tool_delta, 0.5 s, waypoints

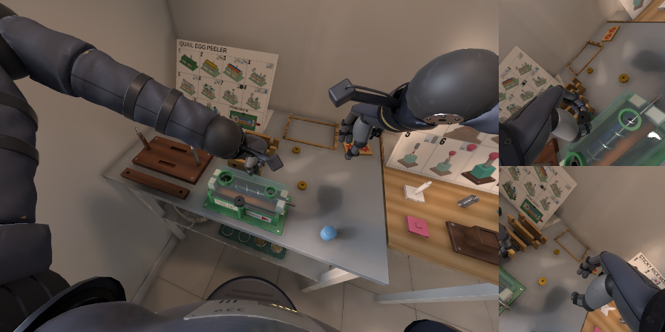R 221 302 290, 1 100 -1, 19 1 98, 36, tips 15 21 124, 24 73 125, 7 72 125, -10 40 66, -21 39 59. L 15 427 324, -1 100 0, -52 -1 -85, 19, tips 16 -29 124, 24 -63 125, 6 -63 125, -10 -41 58, -21 -40 53. Base. Head 6 52. Camera 542, 0 79 61, 100 0 0

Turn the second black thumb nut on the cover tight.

R500500500500500500501t500500500i500500500m500500500r500500500l500500500 L500500499501501573485t499487497i499506499m500506498r500498497l500498498 B500500500
